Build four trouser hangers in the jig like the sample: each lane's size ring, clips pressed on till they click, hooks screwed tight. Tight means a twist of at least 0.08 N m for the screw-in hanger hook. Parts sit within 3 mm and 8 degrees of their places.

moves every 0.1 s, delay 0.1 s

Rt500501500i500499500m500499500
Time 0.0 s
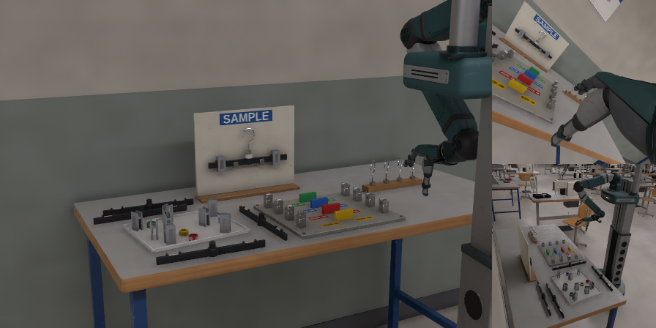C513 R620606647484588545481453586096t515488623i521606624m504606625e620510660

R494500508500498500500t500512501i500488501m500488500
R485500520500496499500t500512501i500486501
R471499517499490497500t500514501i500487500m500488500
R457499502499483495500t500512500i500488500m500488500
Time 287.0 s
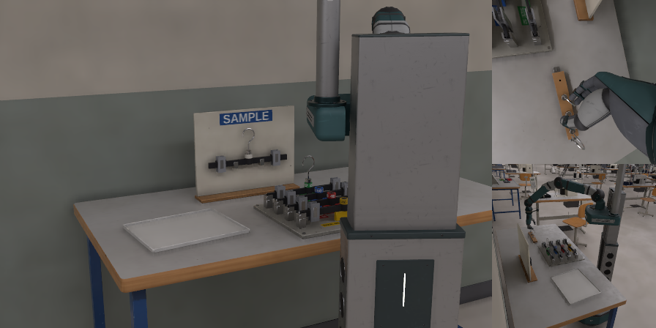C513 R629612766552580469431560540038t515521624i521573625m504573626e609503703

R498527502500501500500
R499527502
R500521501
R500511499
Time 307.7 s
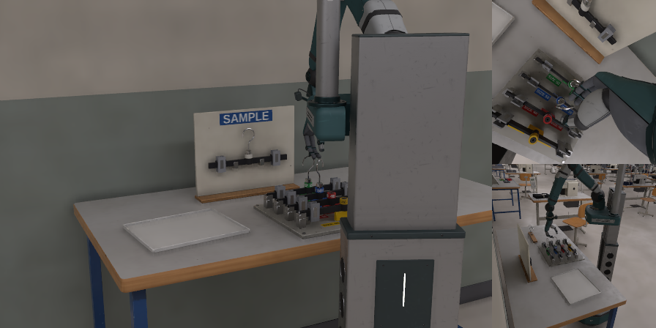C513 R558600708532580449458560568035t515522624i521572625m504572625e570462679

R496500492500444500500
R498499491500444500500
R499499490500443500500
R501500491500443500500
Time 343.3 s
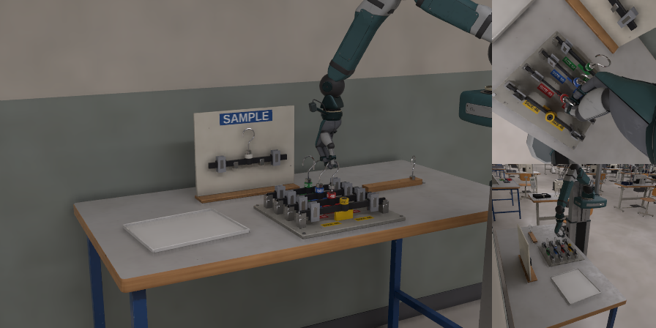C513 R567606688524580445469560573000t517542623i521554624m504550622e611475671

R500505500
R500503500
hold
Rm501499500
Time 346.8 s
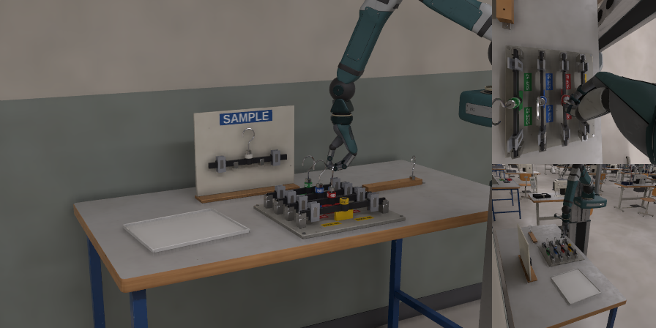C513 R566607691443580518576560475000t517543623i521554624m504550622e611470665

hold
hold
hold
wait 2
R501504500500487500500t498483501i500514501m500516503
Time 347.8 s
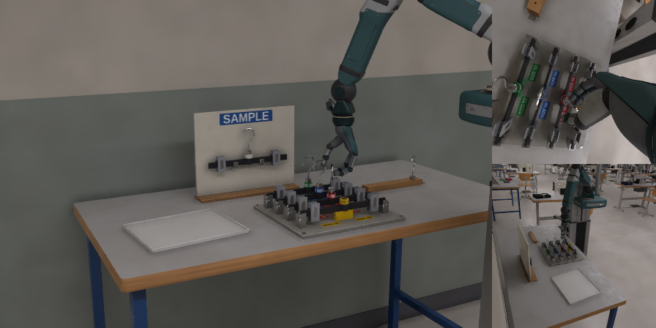C513 R566608690441580493580560508034t515523624i521572625m504571625e611471667

R503488504500459500500
R504483507500453500500
R503481509500448500500
R498485508500445500500
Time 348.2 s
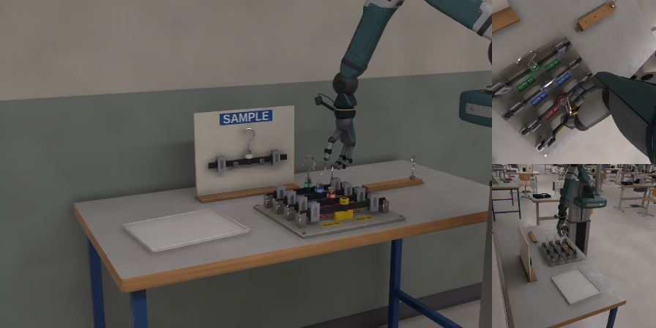C513 R568602692458580457556560557035t515522624i521572625m504572625e616468670

R494492505500444500500
R491497502500444500500
R490499499500443500500
R491500497500443500500
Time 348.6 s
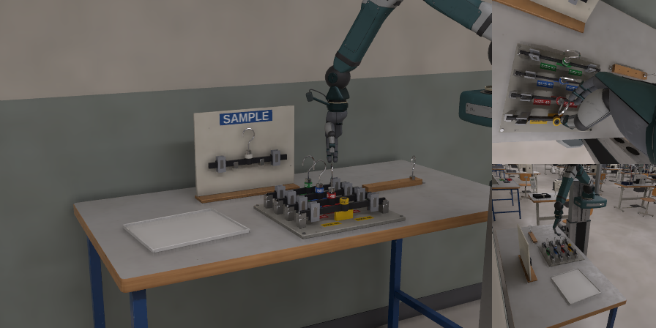C513 R566599692505580440494560579035t515522624i521572625m504572625e615470672

R492500495500444501500
R493500494500444501500
R495500493500444500500
R496500492500443500500
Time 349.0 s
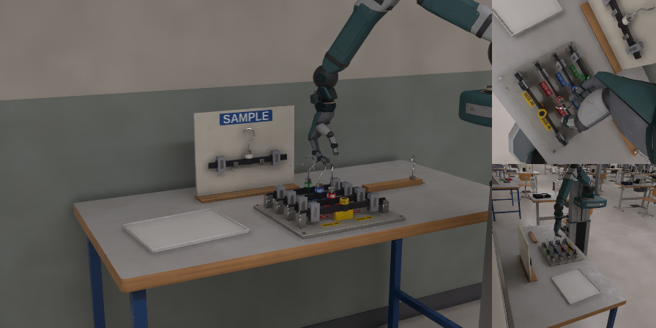C513 R565599691548580464436560548035t515522624i521572625m504572625e611474670

R497500491500443500500
R500500490500444500500
R503500491500444500500
R504499492500444500500
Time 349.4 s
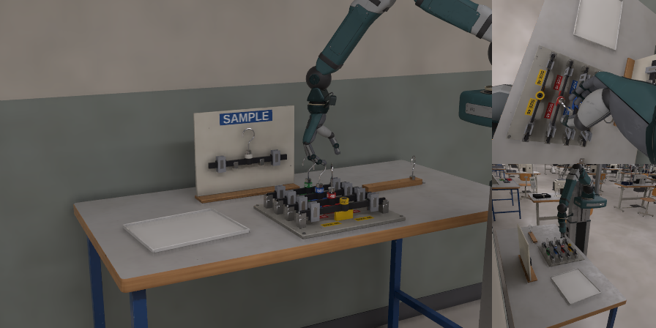C513 R565600689559580513422560483035t515522624i521572625m504572625e608474665

R505499492500444500500
R507500493500444500500
R508500495500444500500
R509500498500443499500
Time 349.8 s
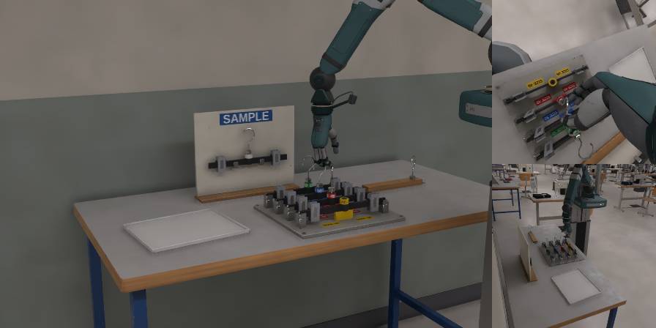C513 R567599687529580553461560430035t515522624i521572625m504572625e609470661

R510500500500443499500
R510501501500444500500
R510504502500444500500
R509509504500444500500
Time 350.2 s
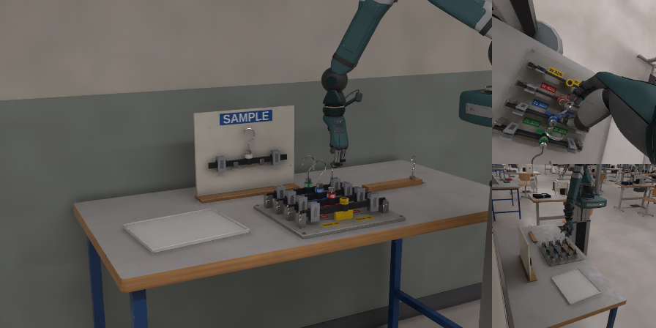C513 R569600688479580557527560425035t515522624i521572625m504572625e612466660

R508513507500446500500
R505512506500461499500
R502508504500479499500
R499503503500491500500
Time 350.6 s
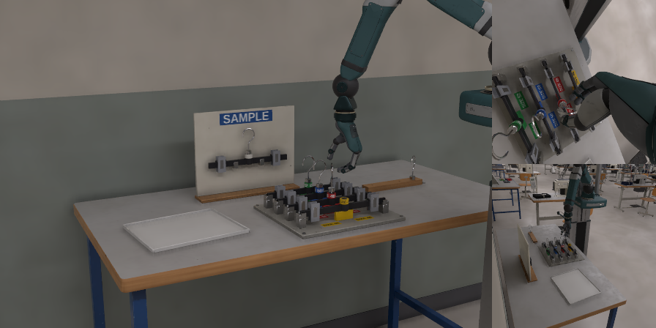C513 R570605689452580536564560452035t515522624i521572625m504572625e612468663

hold
R500500500
hold
R499501500t500505500i500495500m500496500
R495504501
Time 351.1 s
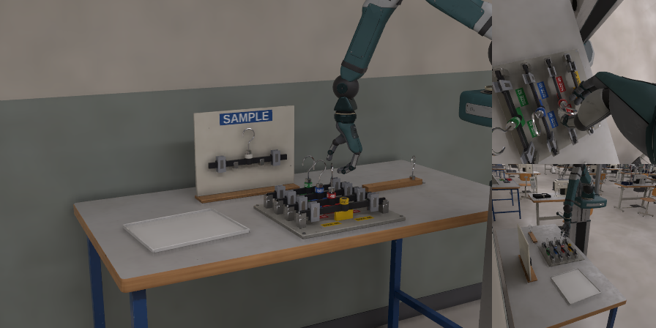C513 R570605690451580535565560454033t515523624i521571625m504571625e612468663

R492507503i500495500m500496500
R490506505t500503500i500495500m500496500
R491504506t500503500i500495500m500496500
R494503504t500503500i500495500m500496500
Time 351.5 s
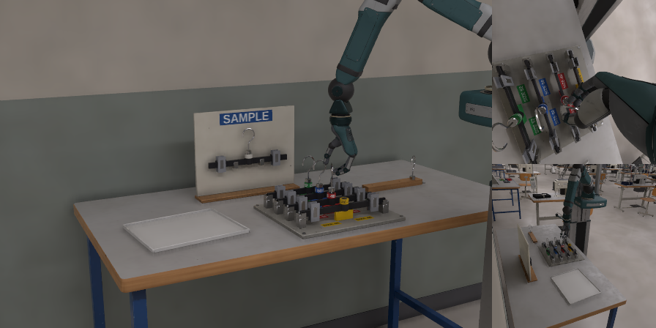C513 R566608692451580535565560454022t515528624i521564625m504566625e610472665

R497502502t500503500i500495500m500496500
Rt500503500i500495500m500495500
R500501500t500504500i500495500m500495500
R501501499t500504500i500494500m500495500
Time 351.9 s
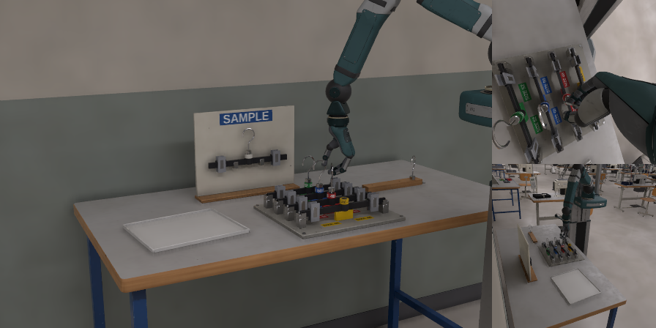C513 R565608692451580535565560454013t515531624i521558626m504560625e609472665

R502502499500501500500t500504500i500494500m500495500
R502501498500506500500t500504500i500494499m500495500
R502501498500514500500t500504500m500495500
R501500498500530500500t500504500i500498500m500495500
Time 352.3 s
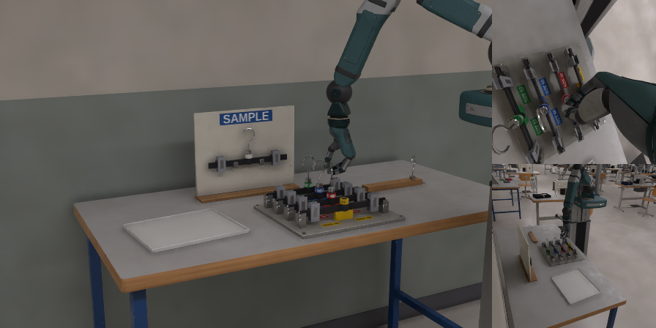C513 R566609692455580540560560447001t516536624i521551625m504554625e609473665

R500500498500546500500t500501500m500499500
R500500499500554500500t501507498i499496498m500499499
R500500499500556500500t502514494i499490495m500497497
R499500499500556500500t502519492i499488494m500495497
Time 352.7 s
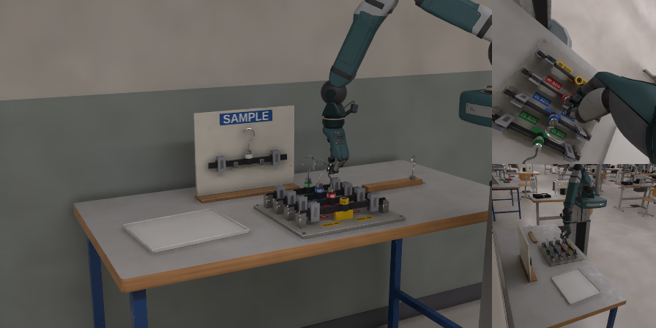C513 R568609692494580560508560420000t515539623i521550625m504551624e607475664

R499501499500556500500
R499501500500556500500
R499500500500556500500m500497499
R500500500500555500500
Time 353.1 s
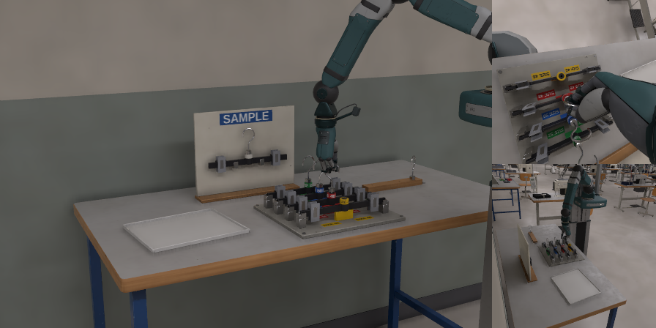C513 R569609691541580544446560442000t515543622i523549624m504549623e606478666

R499500500500555500500
R499500501500556500500t502514494
R499500501501556500500
R499500501501556500500
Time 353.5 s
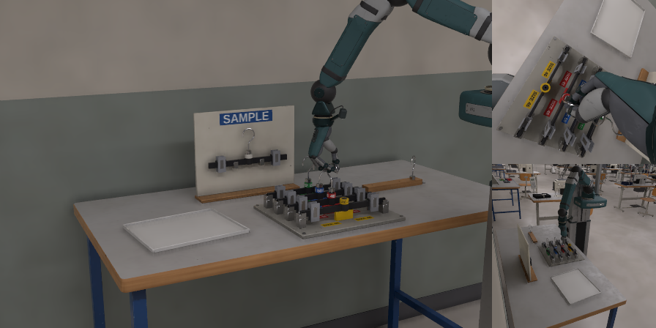C513 R569609689561579499421561501000t515543622i523549624m504549623e607479669

R500500501501555500500
R500500501501555500500
R500499501501556500500i497489495
R500499502501556500500
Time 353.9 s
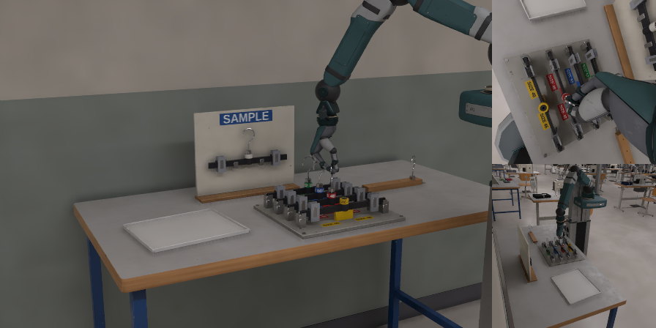C513 R568609688540579454448561560000t514543622i522549624m504549623e609478671

R501500502501556500500i498488495
R501501501500555500500
R501500501500555500500
R501500501500556500500t503513496i497490496
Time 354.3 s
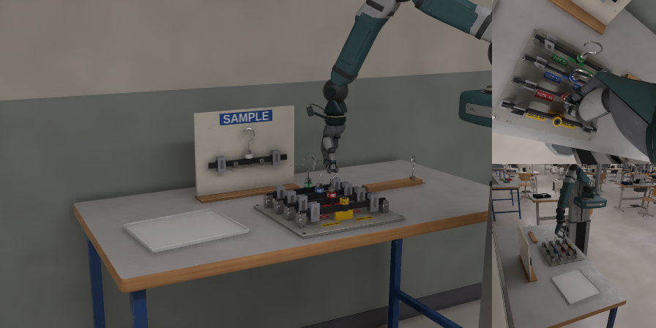C513 R567609688493580440510560579000t514543622i523548624m504548623e611475672

R501500501500556500500t503515494i496490495
R502500500500556500500m501497499
R502500500500556500500i498488495
R502500500500556500500i500487494m500496498
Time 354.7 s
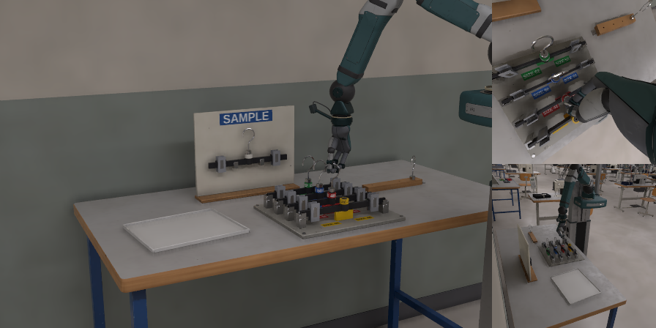C513 R565609689450580466566560545000t513543622i520549625m505549624e611473669

R502500500500555500500
R502500499500555500500
R501500500500552500500t503515494i495491496
R500500500500533500500
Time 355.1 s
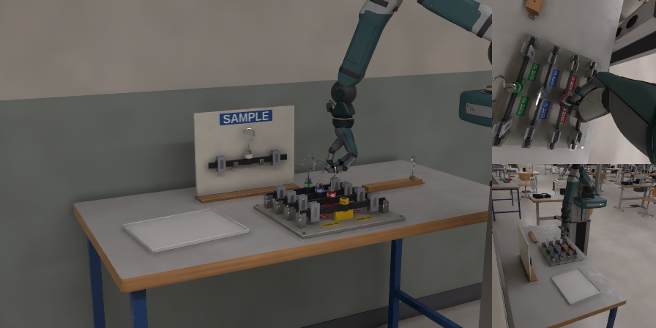C513 R566609691441580513578560484000t514543622i524546624m504548623e610472666

hold
Ri498488494
R501499501500500500500t504512496i499489496m501497499
hold
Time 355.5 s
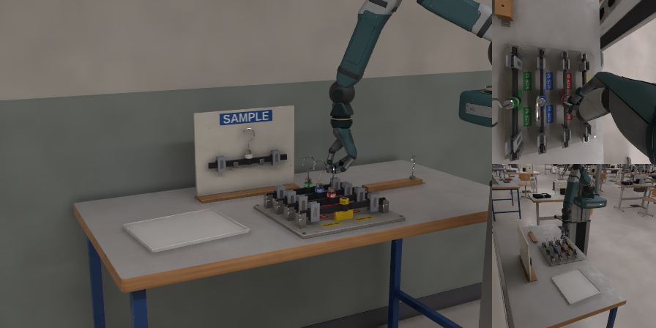C513 R566609691443580518576560475000t515544622i525546624m504548623e610472666

R501500500500496500500t501507498i496495498m500499500
R502501500500486500500t499501500i499499500m500500499
R503501501500480500500t500499499i501502500m499502499
R503499501500480500500t500497499i502504500m499504499
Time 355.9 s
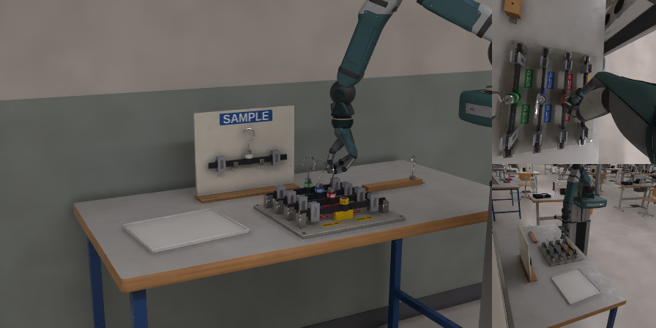C513 R566610691441580508579560489000t513541623i524548625m504549624e610472667

R502498501500481500500t500491500i503515501m499512501
R500499501500481500500t501478501i501527500m500517501
R500497501500477500500t502475500i498524496m501515501
R500490503500467500500t501488500i497514498m501511501
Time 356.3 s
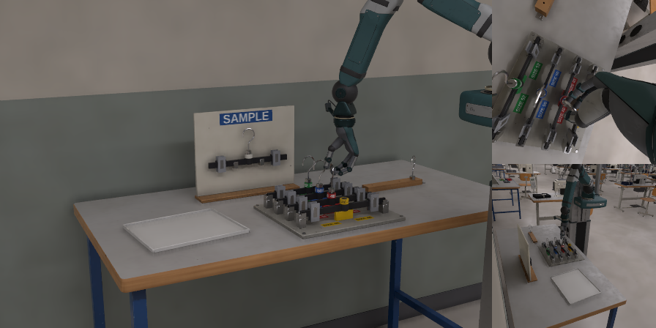C513 R567609690441580489579560514031t514522624i525570624m503566624e612472668

R501484505500458500500t501499501i497503501
R502481508500452500500t500504501i498499502
R501482509500447500500i499498501
R496488507500444500500m500501500
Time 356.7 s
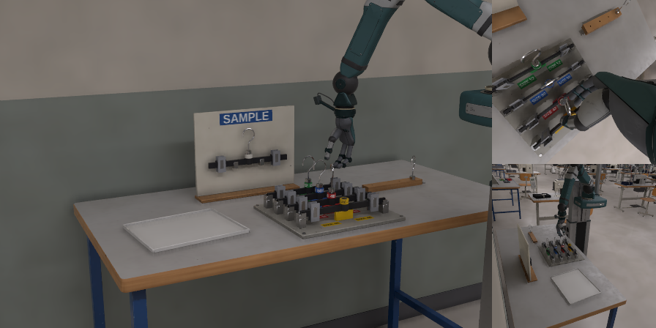C513 R568601692462580453551560561036t515521624i521573625m504571625e616468670

R493494503500444500500
R491498500500444500500
R490500498500443500500
R491500497500443500500
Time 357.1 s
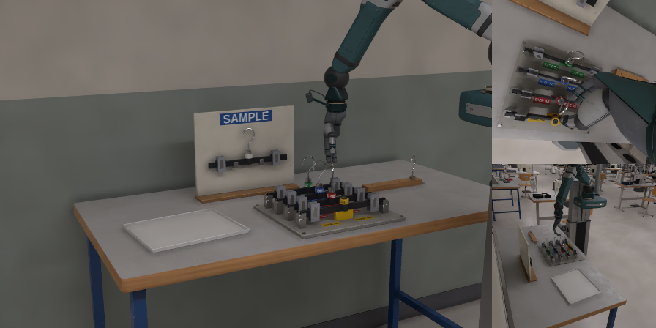C513 R566600692510580440488560579036t515521624i521572625m504572625e614471672

R492500495500443500500
R494500494500444501500
R496500492500444500500
R497499491500444500500
